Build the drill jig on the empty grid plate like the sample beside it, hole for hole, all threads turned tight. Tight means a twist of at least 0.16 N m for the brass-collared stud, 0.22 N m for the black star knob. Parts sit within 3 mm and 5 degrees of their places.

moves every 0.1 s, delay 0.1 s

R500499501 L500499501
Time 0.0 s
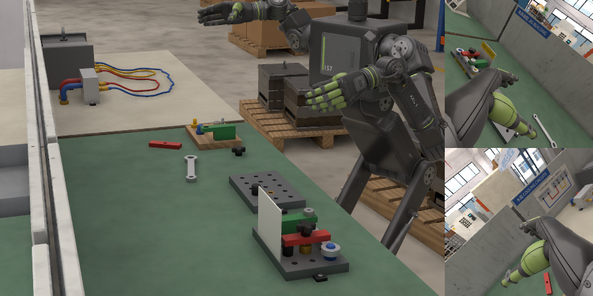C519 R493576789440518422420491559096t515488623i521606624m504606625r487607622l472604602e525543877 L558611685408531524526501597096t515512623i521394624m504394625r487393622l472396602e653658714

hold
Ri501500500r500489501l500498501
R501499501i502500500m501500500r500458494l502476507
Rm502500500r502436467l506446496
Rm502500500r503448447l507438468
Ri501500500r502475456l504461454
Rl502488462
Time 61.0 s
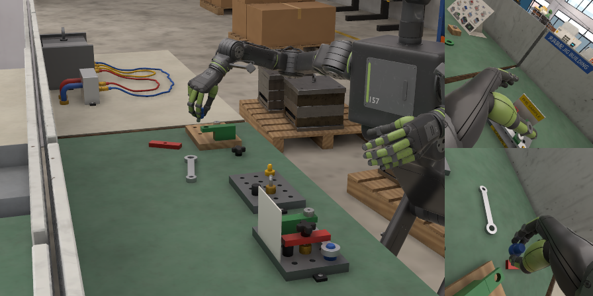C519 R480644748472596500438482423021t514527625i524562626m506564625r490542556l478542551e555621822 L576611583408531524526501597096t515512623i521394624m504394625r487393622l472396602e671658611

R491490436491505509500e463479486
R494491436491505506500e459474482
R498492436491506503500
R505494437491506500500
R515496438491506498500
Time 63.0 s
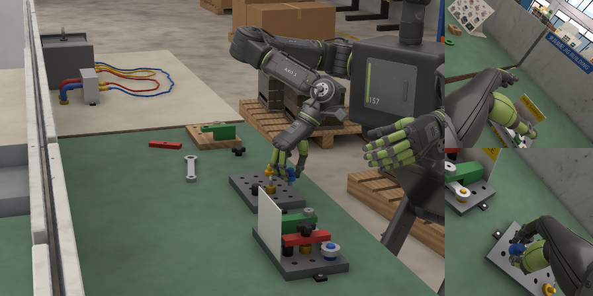C519 R543660651500600500410500456021t514528625i524562626m506564625r490542556l478542551e517588718 L576612582408531524526501597096t515512623i521394624m504394625r487393622l472396602e671658611

R500507500
R500500501i498492497r500501499
hold
hold
hold
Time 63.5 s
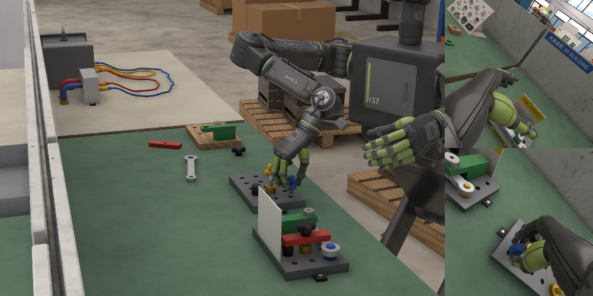C519 R543662651500600500410500456021t514527625i524562626m506564625r490543556l478542551e517590717 L576611583408531524526501597096t515512623i521394624m504394625r487393622l472396602e671658611

hold
R500498503
hold
hold
R500499502
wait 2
R500501500
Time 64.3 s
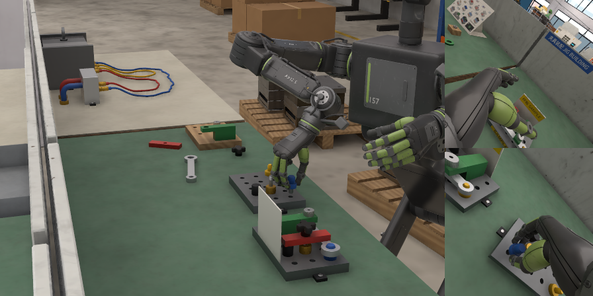C519 R543662651500600500410500456021t514527625i524562626m506564625r490543556l478542551e517590717 L576611583408531524526501597096t515512623i521394624m504394625r487393622l472396602e671658611

R501504500
R501506500
R500505501
R500504501
R500504501
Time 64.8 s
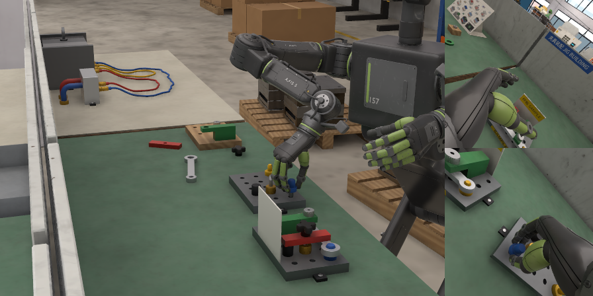C519 R543665651500600500410500456021t514527625i524562626m506564625r490543556l478542551e517592716 L576611583408531524526501597096t515512623i521394624m504394625r487393622l472396602e671658611

hold
hold
hold
R501501501
R501504501
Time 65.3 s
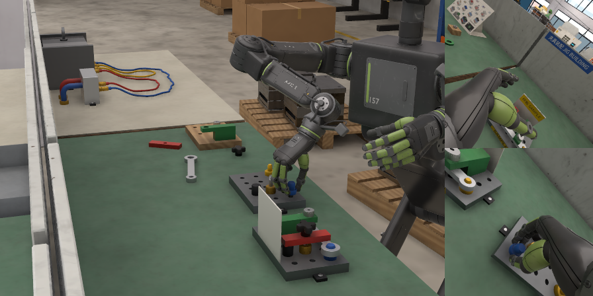C519 R543666651500600500410500456021t514527625i524562626m506564625r490543556l478542551e517593716 L576611583408531524526501597096t515512623i521394624m504394625r487393622l472396602e671658611

R500506502
R500505501
hold
hold
hold
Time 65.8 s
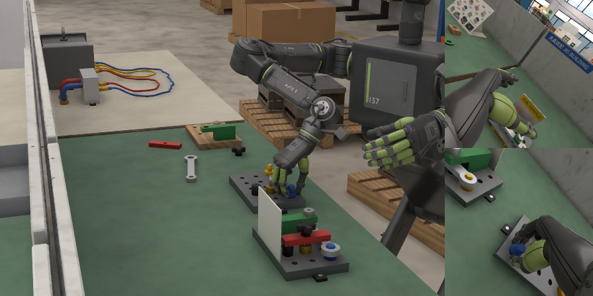C519 R543668651500600500410500456021t514527625i524562625m506564625r490543556l478542551e517594716 L576611583408531524526501597096t515512623i521394624m504394625r487393622l472396602e671658611

Rt501506499i499496499m500498499
R500497501t501500500i500499500m500499500
R500491501t500498500i500502500m500502500e501491501
R500485502t500496500i500504500m500504500
R498477505499501501500t500491500i500513500m500511500r500499502l500499501
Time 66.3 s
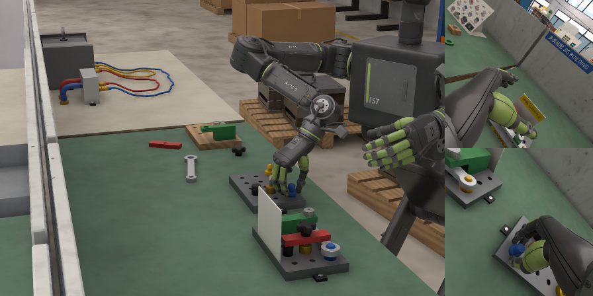C519 R543665651500600500410500456025t514525625i524564626m506566625r490543556l478542551e517591716 L576612583408531524526501597096t515512623i521394624m504394625r487393622l472396602e671658611

R494472509497501502500i500513500m500511500r500497503l501497503
R487475516491502505500t501494500i500509500r500498506l501498505
R481482523487504507500m500503500r500499504l500499504
R477488528485505509500t501500500r500500503e490497535
R475491530485506510500r500500502l500501503
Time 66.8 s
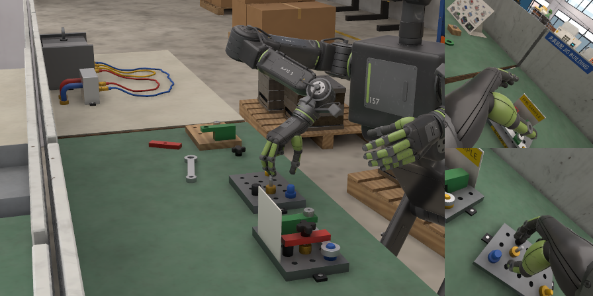C519 R534654659490598483409484462044t515517625i524576626m506576625r490540561l478539556e513587730 L576611583408531524526501597096t515512623i521394624m504394625r487393622l472396602e671658611

R470492534488508510500r500500502
R466495538492509508500r500500502l501500502e494504544
R462496540497509505500r500500502l500500501e498501547
R461498540501510503500r500500502l500500501e500502548
R461500540502510502500r500500502l500500501e503503547
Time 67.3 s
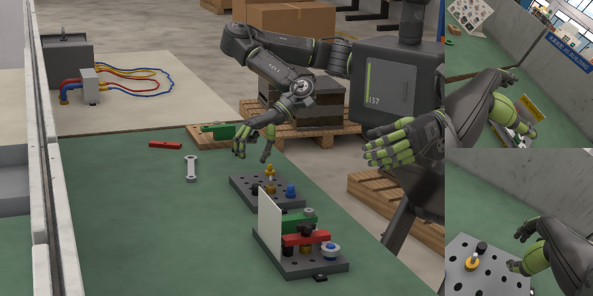C519 R515652677475593474407469480044t515517625i524576626m506576625r490540564l478540558e510588754 L576611583408531524526501597096t515512623i521394624m504394625r487393622l472396602e671658611

R461502539503509500500e506504548
R461502538506508496500l501499501
R460505538509508492500e510511545
R461506537510507488500
R463508535509506485500
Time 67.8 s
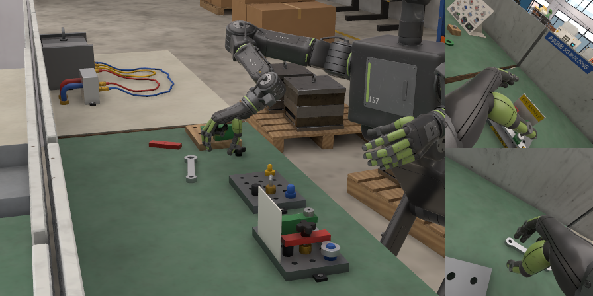C519 R493655697482598490402481491044t515517625i524576626m506576625r490540566l479539560e514592778 L576611583408531524526501597096t515512623i521394624m504394625r487393622l472396602e671658611

R464509532508504485500
R466511530506503487500
R474511525504501492500
R483509519
R492505511
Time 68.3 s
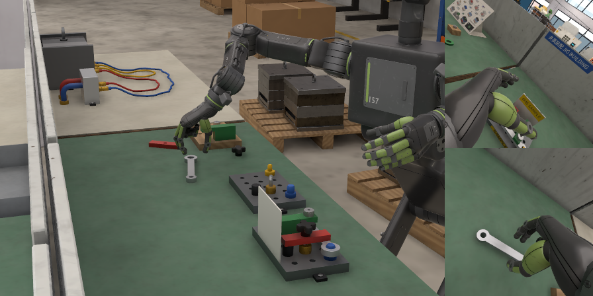C519 R477661711500600500400500494044t515517625i524576626m506576625r490540566l479539560e517596787 L575611583408531524526501597096t515512623i521394624m504394625r487393622l472396602e671658611

hold
hold
R501498499500501500500
hold
R501499500
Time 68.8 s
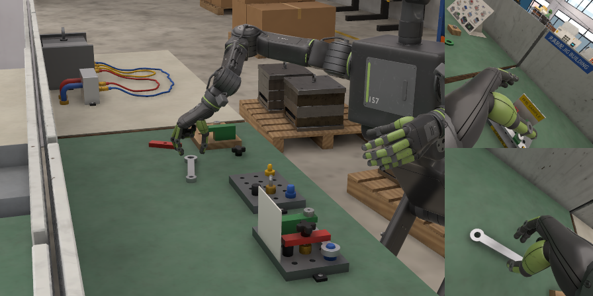C519 R476661712500600500400500495044t515517625i524576626m506576625r490540566l479539560e517596787 L576611583408531524526501597096t515512623i521394624m504394625r487393622l472396602e671658611

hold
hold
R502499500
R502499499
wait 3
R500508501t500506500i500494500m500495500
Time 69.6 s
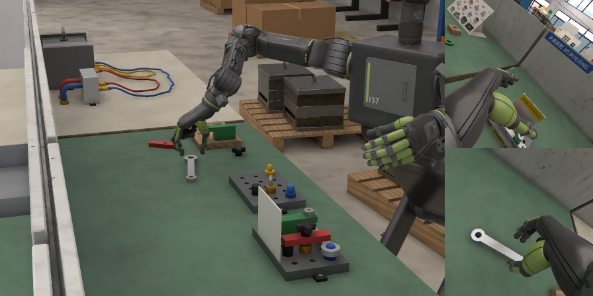C519 R476661712500600500400500495044t515517625i524576626m506576625r490540566l479539560e517596787 L576611583408531524526501597096t515512623i521394624m504394625r487393622l472396602e671658611

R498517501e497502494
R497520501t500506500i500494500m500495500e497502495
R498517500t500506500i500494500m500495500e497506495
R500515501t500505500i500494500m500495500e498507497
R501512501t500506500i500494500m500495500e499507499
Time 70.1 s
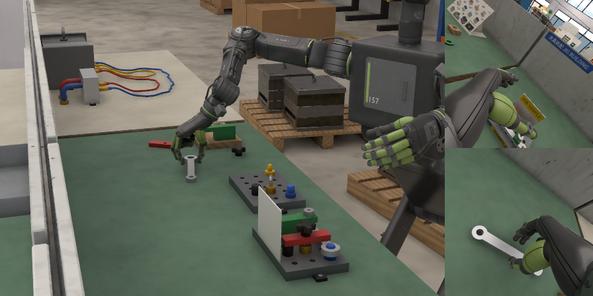C519 R475670712500600500400500495029t515525625i524568626m506569625r490540566l479539560e516598785 L576611583408531524526501597096t515512623i521394624m504394625r487393622l472396602e671658611

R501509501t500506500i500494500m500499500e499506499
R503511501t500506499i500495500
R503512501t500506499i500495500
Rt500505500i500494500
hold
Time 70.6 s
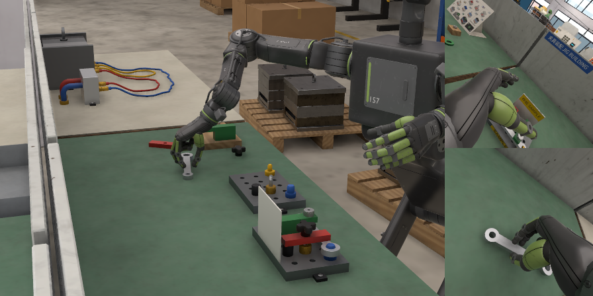C519 R474671712497600499400497495017t515533624i524562625m506568625r490540566l479539560e516599785 L576611583408531524526501597096t515512623i521394624m504394625r487393622l472396602e671658611

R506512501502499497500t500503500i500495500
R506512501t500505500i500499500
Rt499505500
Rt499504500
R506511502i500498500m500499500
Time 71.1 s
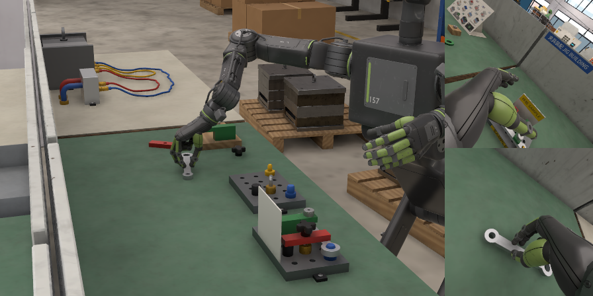C519 R474671712497600499400497495010t515539625i523561626m506568625r490540566l479539560e516600785 L576611583408531524526501597096t515512623i521394624m504394625r487393622l472396602e671658611

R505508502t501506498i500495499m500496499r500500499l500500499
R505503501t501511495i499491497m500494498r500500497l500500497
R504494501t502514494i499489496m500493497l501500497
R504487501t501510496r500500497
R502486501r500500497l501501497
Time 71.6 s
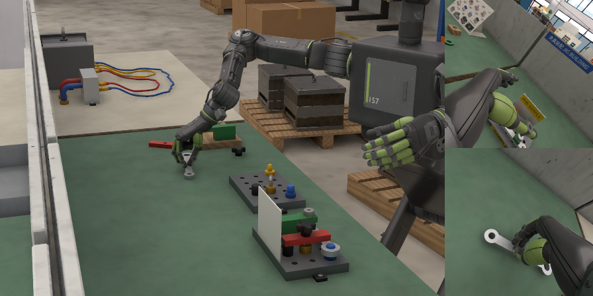C519 R475670712500600500400500494000t516549621i524557624m506561623r490540563l479539557e516599786 L575611583408531524526501597096t515512623i521394624m504394625r487393622l472396602e671658611

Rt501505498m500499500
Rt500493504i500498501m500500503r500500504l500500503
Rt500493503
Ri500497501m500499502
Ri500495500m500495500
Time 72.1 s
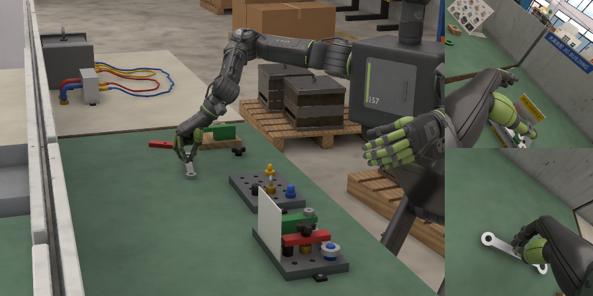C519 R475667712500600500400500494000t515544624i524555626m506561625r490540565l479539559e517599786 L576611583408531524526501597096t515512623i521394624m504394625r487393622l472396602e671658611

R501496500t500483501i500512500m500506500
R501492501t500475500i500518500m500517500
R501488501t500477500i500518500
R501487502i500513500
R500488503500499500500
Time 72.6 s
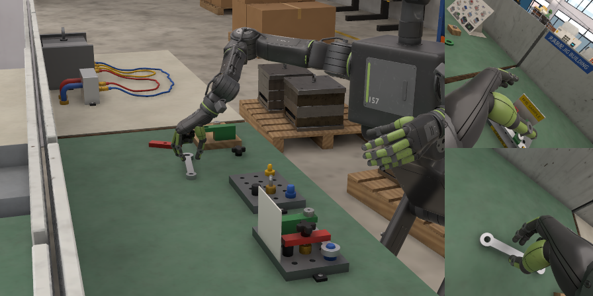C519 R475664712500600500400500494037t515520625i524571626m506574626r490540566l479539559e517598787 L576611583408531524526501597096t515512623i521394624m504394625r487393622l472396602e671658611

R499490505500497500500
R498491507500497500500
R498491508499497500500
R499494508499497500500
R500499506500498500500
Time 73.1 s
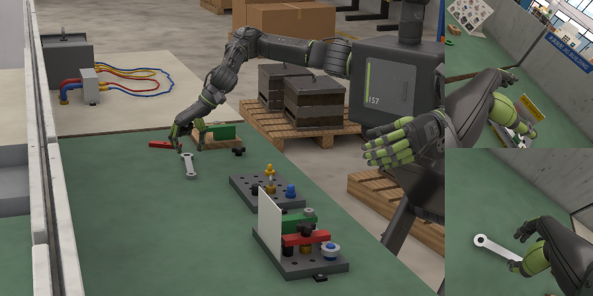C519 R474659715500600500401500489044t515517624i524576626m506576625r490540566l479539559e520598792 L576611583408531524526501597096t515512623i521394624m504394625r487393622l472396602e671658611

R500503505
R500505504500499500500
R500504503
R500502502
hold
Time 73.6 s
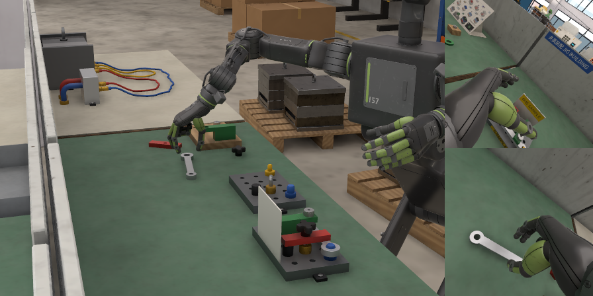C519 R473661717500600500401500487044t515517624i524576626m506576625r490540566l479539559e520599793 L576611583408531524526501597096t515512623i521394624m504394625r487393622l472396602e671658611

hold
hold
R502508500t500506500i500493500m500495500
R502516500
R501519500i499493500m500495500
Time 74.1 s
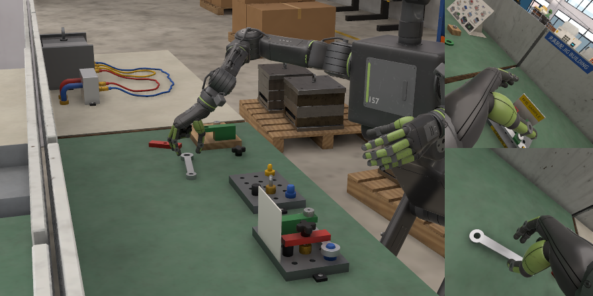C519 R473665717500600500401500487035t515521624i524571626m506573626r490540566l479539559e520600793 L576611583408531524526501597096t515512623i521394624m504394625r487393622l472396602e671658611

R501517500t500504500i499493499m500495500
R501514500t500504500i500493500m500495500e498499497
R501512501t500504500i500493500m500495500
R501509500t500504500i500495500m500495500
R502507501t500505500i500493500m500495500
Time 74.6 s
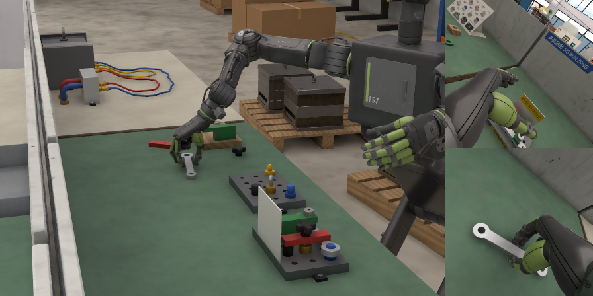C519 R473673717500600500401500487022t515527624i524562626m506565626r490540566l479539559e519601791 L576611583408531524526501597096t515512623i521394624m504394625r487393622l472396602e671658611

Rt500505500i500498500m500495500
Rt499500500i500499499m500494500
R502501500501499500500m500494500
Rt500505499i499494499m500498499
Rt501512497i499492498m500497497r500501498l500500499
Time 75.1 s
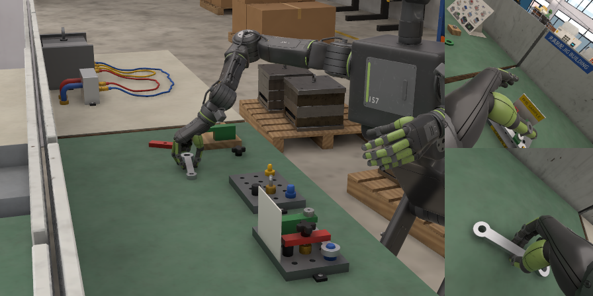C519 R473674717499600500401499487018t515528625i524560626m506560626r490540566l479539559e519601791 L576611583408531524526501597096t515512623i521394624m504394625r487393622l472396602e671658611

Rt502518495i499490498m500495497r500500497l500500497
Rt502519495i498490497m500494497
R502500500r500500497
R502496500t502517495i498490496m500493497r500500497l501501498
R501491501i498489496l501501498
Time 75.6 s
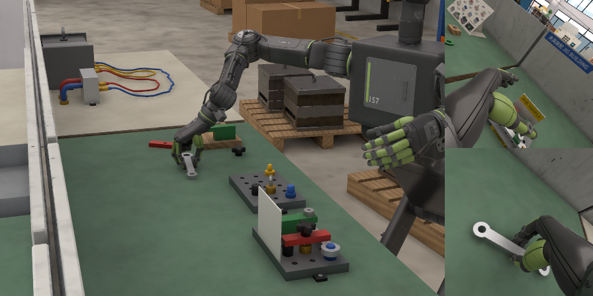C519 R474674717500600501401500487015t515530625i524560626m506560625r490540562l479539556e519601791 L576611583408531524526501597096t515512623i521394624m504394625r487393622l472396602e671658611

R500483500r500500497l501501498
R501479500l500500498
R501484500
Rr500501497l500500498
R501497500
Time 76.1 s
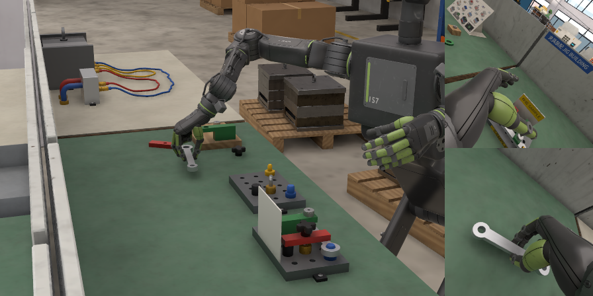C519 R473667717500600500401500487015t515530625i524559626m507560625r491540559l479540553e520600792 L576611583408531524526501597096t515512623i521394624m504394625r487393622l472396602e671658611

hold
R502497500r499501499l500501499
R504489498499498501500
R508481494499494503500
R516478489499485507500r500502499l500501499
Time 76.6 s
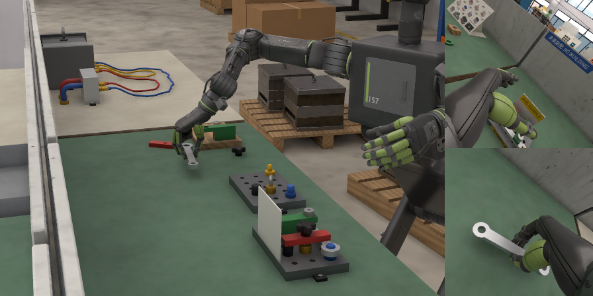C519 R475663716498600500402498483015t515530625i524559626m507560625r490542556l478541551e521600794 L576611583408531524526501597096t515512623i521394624m504394625r487393622l472396602e671658611

R522480486498476512500
R524484484498471514500
R524488485499469513500
R524490485501468512500
R523491485502468511500
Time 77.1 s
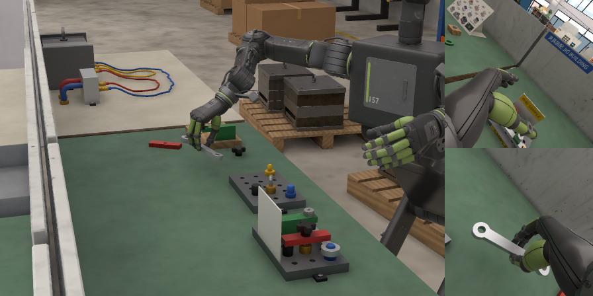C519 R486656708477597491426477437015t515530625i524559626m507560625r490543556l478542551e528603803 L576611583408531524526501597096t515512623i521394624m504394625r487393622l472396602e671658611

R522492484503468510500
R522493484504468509500
R522494485506467508500
R522495485507467506500
R520495484507467505500
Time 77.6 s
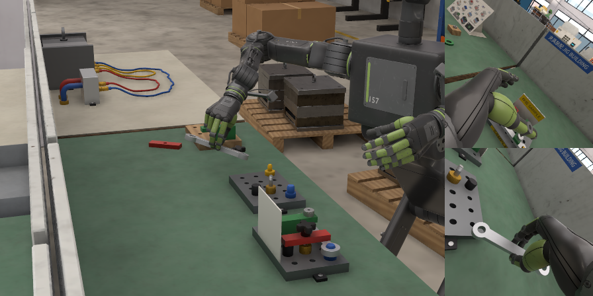C519 R497653700470594483478476405015t515530625i524559626m507560625r490543556l478542551e530604805 L576611583408531524526501597096t515512623i521394624m504394625r487393622l472396602e671658611

R520495484508467504500
R521495484508467504500e486488484 Le500500499
R522496484508467505500
R521496485508467505500
R522497485508467505500
